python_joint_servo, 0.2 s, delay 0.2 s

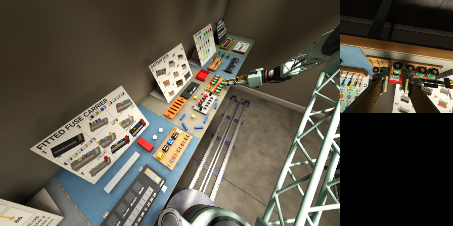R joints -1 61 76 65 65 49, 970 296 894, -1 82 -57, -100 -1 0, 29. Torso joints 92. Base. Camera 41 252 1513, 50 34 -80, 57 -82 0
arm.servo_j([-0.021, 1.059, 1.328, 1.130, 1.133, 0.855])
arm.gripper.move(0.029)
torso.move(0.092)
base.move(0.000, 0.000, 0.000)

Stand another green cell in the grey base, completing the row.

arm.servo_j([-0.021, 1.060, 1.330, 1.133, 1.130, 0.850])
